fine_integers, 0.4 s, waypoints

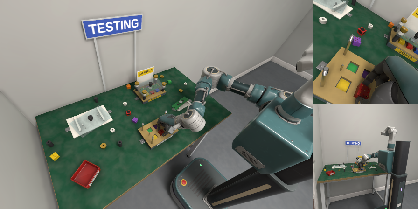R 366 244 820, 0 17 -99, 100 -6 -1, 12, tips 15 29 124, 15 65 125, 7 46 62, -10 43 56, -22 42 51. Base. Camera 134 564 1460, 45 -49 -75, -63 -77 12
36574,24359,82045,-21900,-20711,-1828,1166,1535,2856,12426,1505,6494,12504,654,4551,6239,-1007,4307,5590,-2205,4209,5062,0,0,0

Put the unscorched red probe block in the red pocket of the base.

36549,24417,82159,-21893,-20730,-1838,2134,1507,2030,12415,1514,7097,12504,654,4401,6639,-1007,4257,5789,-2204,4109,5162,2,1,0
